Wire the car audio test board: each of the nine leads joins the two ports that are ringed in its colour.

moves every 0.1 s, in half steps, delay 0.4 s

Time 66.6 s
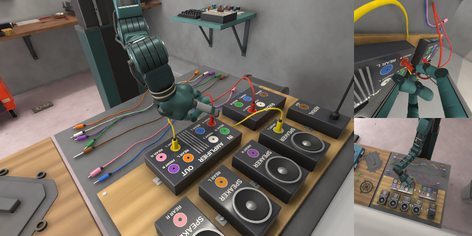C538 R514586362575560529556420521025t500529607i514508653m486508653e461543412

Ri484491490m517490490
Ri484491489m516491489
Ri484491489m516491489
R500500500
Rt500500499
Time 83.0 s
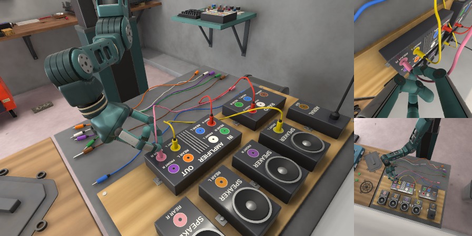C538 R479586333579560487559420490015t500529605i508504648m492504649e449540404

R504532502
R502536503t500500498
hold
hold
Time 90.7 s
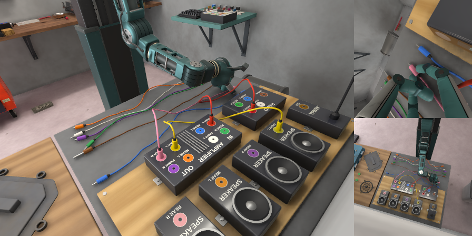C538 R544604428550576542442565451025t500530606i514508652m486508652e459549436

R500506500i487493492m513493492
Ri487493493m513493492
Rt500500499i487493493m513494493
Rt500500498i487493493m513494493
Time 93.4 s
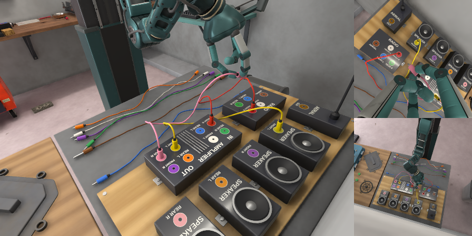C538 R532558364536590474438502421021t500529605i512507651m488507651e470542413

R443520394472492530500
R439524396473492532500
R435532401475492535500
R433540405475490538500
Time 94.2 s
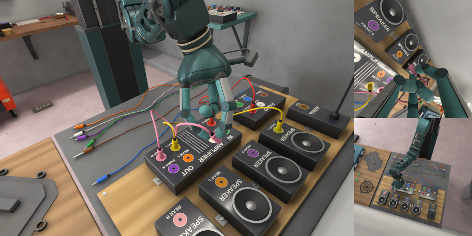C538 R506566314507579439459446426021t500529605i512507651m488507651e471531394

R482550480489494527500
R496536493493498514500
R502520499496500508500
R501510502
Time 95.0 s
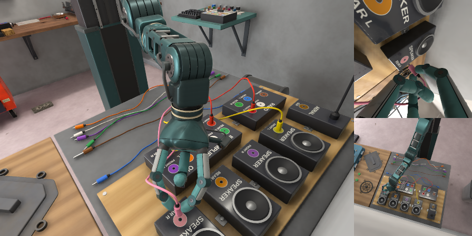C538 R492585296483563424494422437021t500529604i512507651m488507651e474526389

Ri484491489m516491489
hold
Rt500500501i484491489m517490488
Ri486492491
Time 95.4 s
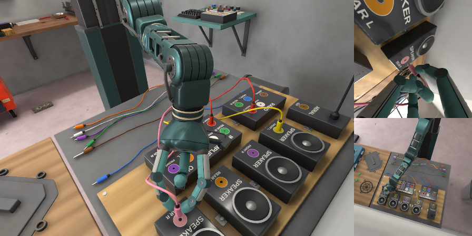C538 R491585296483563424494422437022t500529604i512507651m488507652e474526389

Rt500501502
Rt500501502
hold
hold
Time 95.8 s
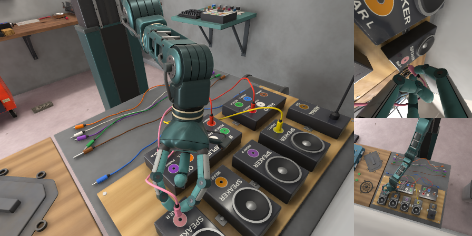C538 R492585296483563424494422437020t500529605i511506650m487507651e474526389

hold
R502508499496498498500
R503514501493498497500
R501516502
R501514502
R502512499
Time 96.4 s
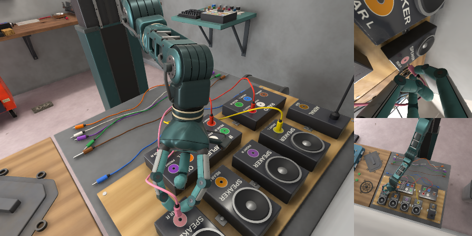C538 R492585296484562424494422438021t500530606i511506650m487507651e474527390

R500510500
hold
hold
R500504500
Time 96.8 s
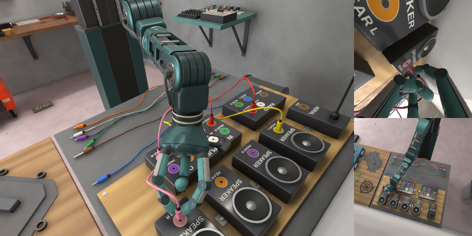C538 R492589296485561422494421440021t500530606i511506650m487507651e474527390

hold
hold
hold
hold
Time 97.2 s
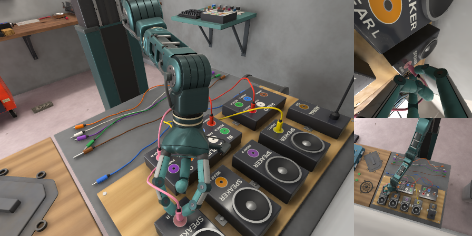C538 R492589296485560422494420440021t500530606i511506650m487507651e474527390

R500510500
R498516501
R498520501
R499522503
R499520503
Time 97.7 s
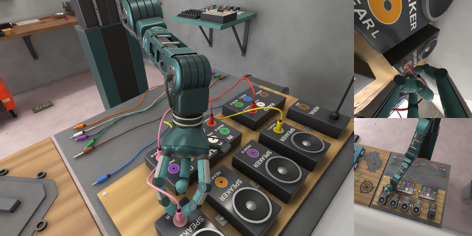C538 R492589296485560422493420440021t500530606i511506650m487507651e474527390

hold
hold
hold
R498514501
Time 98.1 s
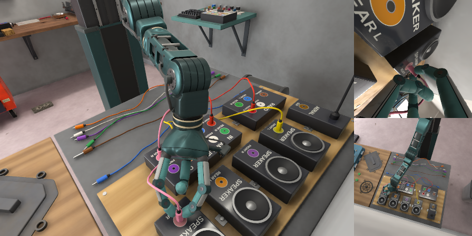C538 R492591296485560421493420441021t500530606i510506650m487507651e474526390

R498518501
R498518501
R498518501
R498512501
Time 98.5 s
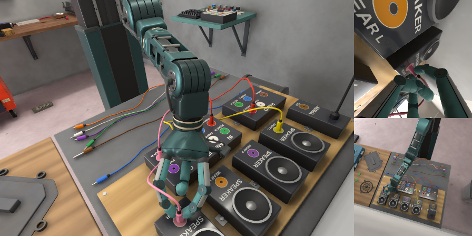C538 R492591296485560421493420441021t500530606i510506650m487507651e474526390

R498506501
R498506501
hold
hold
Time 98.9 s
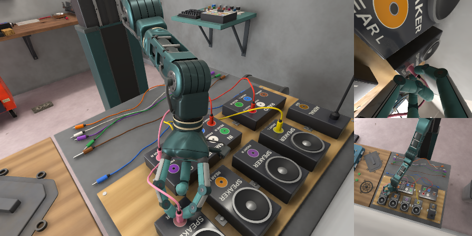C538 R492591296485559421493420441021t500530606i510506649m487507651e474526389

R498506501t500499498i502501499m499501499
Ri508505499m493504500
Rm492505499
Ri508505498m492505500
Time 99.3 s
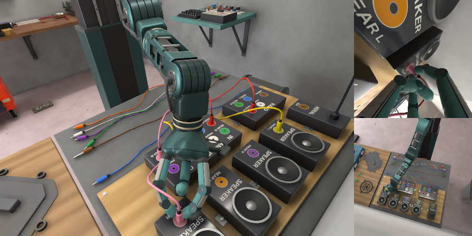C538 R492591296485560421494420440021t500530606i511506649m487507651e474527390

Rt500500501i503502502m499500501
Rt500501501i498499503m503498502
Rt500501502i494497502m505497502
Ri496498502
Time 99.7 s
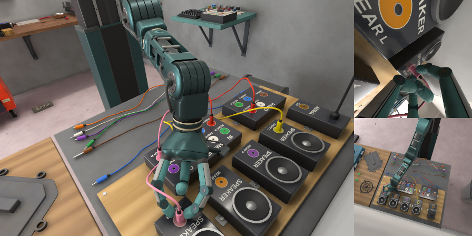C538 R492592296485561422494421439030t500529604i517510648m481511650e474527390

hold
hold
hold
R503490515
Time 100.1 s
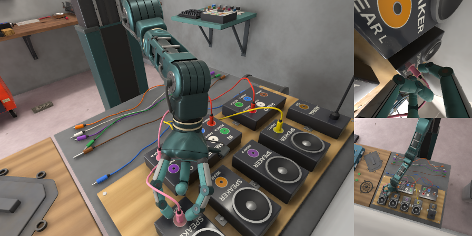C538 R492592296485561422494421440029t500530606i516509651m483510652e474527390

R513480530
R541466537513500498500
R571450535524502496500
R571428528523504487500
R553420530518508476500
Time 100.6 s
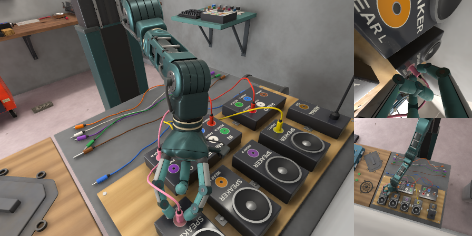C538 R492591297485561422493421440027t500530607i516509652m484509653e474528391

R548424547519510466500
R556436571522512461500
R561452589526514459500
R559468598527514458500
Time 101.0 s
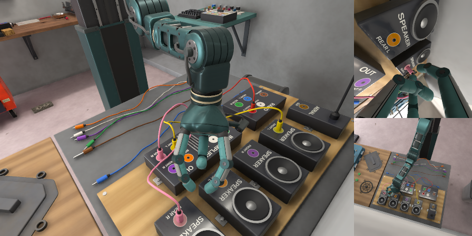C538 R505579306488572431487430429027t500530607i516509652m484509653e479526392

R555482602530514461500
R552488605530514466500
R547490608531514467500
R542492611532514469500
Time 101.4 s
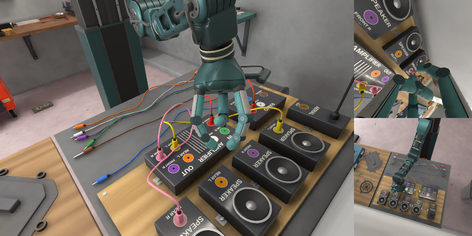C538 R517567322504583445463450422027t500530607i516509652m484509653e478530396

R537496615535514473500
R532500615538512475500
R530504614540510476500
R527508614540510481500
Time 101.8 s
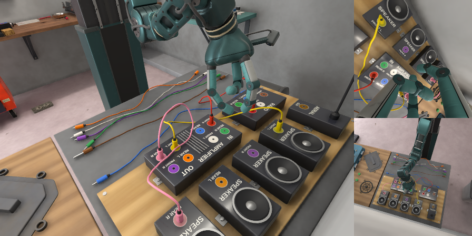C538 R528564345521590462446478419027t500530607i516509652m484509653e475537405

R522516614541508483500
R520526611544508483500
R518542608545506485500
R515554603543506486500
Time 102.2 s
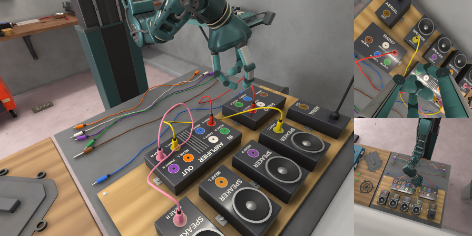C538 R535564370534593485438510422027t500530607i516509652m484509653e470542416

R514568594544506488500
R514576584543506489500
R515578562533504492500
R515570541523504495500
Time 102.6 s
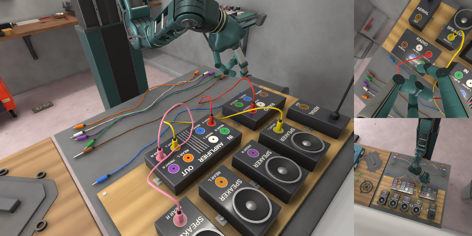C538 R540571394544589512436540434027t500530607i516509652m484509653e463547428

R513552523514504496500
R508536512509502496500
R505518504
R503508501
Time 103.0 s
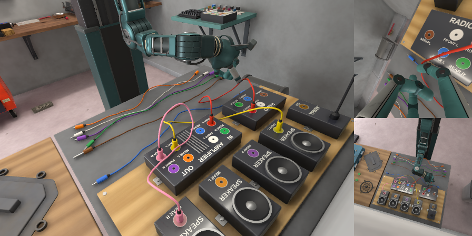C538 R543586411550580533437560450027t500530607i516509652m484509653e460548433

hold
R500500500501500502500
hold
R500500500
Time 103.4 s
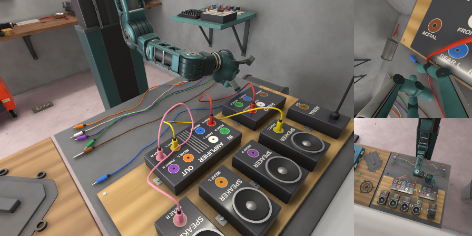C538 R544593414553576537438564455027t500530607i516509652m484509653e460548433

R502502503500502500500
R509510513500516500500
R516518525500530500500
R521522532499538498500
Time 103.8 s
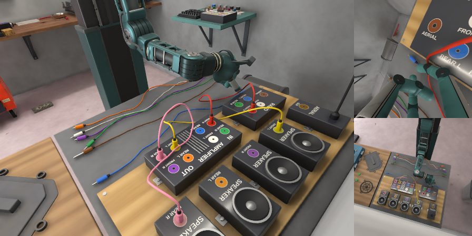C538 R545593414552577538438564455027t500530607i516509652m484509653e461548433

R523524531499538498500
R524528522499534498500
R525530512500526500500
R520530506500516500500
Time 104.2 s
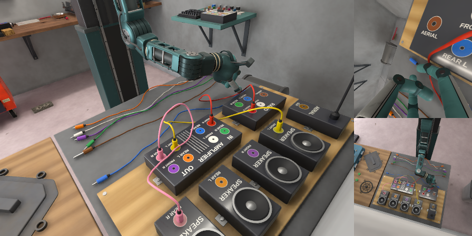C538 R547596417557577530432564465027t500530607i516509652m484509653e455549440

R514526503
R508518502
R503512501i499500501
R500510500
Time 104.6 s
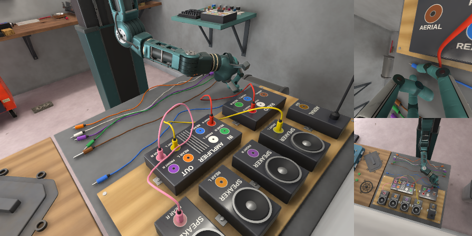C538 R552602421562577516426564480027t500530607i516509652m484509653e451549443

Ri501501503m497501502
Ri503501503m496502502
Ri505503503m495503503
Ri493496499m507496501
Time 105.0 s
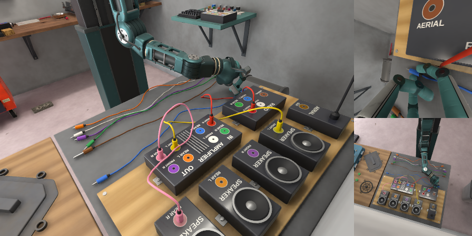C538 R554604421563576515426565481025t500530607i514508652m486508652e453549442

Ri483490490m516491490
Ri484491490
Ri486493491m512494491
Ri488494492
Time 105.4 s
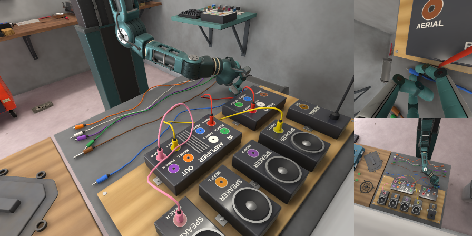C538 R554604421563576515426565481024t500530607i513508653m486508652e453549442

Ri488494493m511494494
Rt500499498i488494493
hold
hold
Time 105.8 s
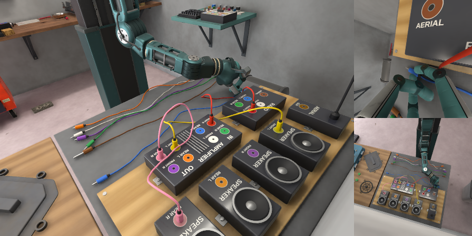C538 R554605421563576515426564481020t500530607i510506651m488507650e453549442

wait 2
R498488501494498502500
R496470501485494503500
R495452496473488503500
R491444494463484505500t500501502
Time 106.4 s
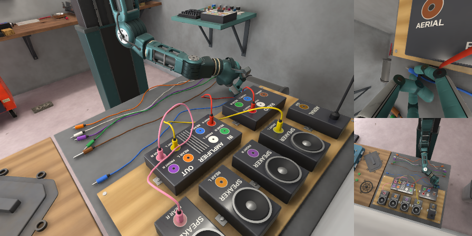C538 R554605421563576515426564481019t500529605i510506651m488507650e453549442

R490442488457482507500
R491448482453482509500t500500499
R493454478453482512500
R495458477452480515500
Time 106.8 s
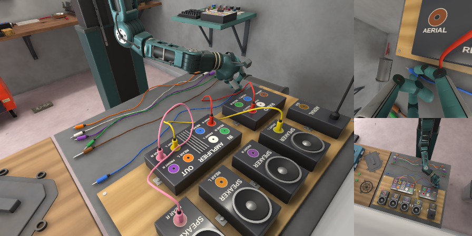C538 R553599420561579509426561471019t500529605i510506651m488507651e450549444

R495462474452480515500
R496468472453478516500
R496472472454478518500
R499474472455478520500
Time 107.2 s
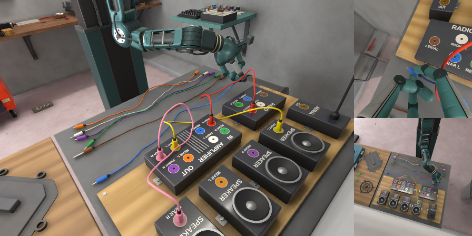C538 R551588417556582490428541444020t500529605i510506651m488507651e449549445

R500480471457478521500
R502482470458478523500
R500486471458478527500
R500488471458480527500
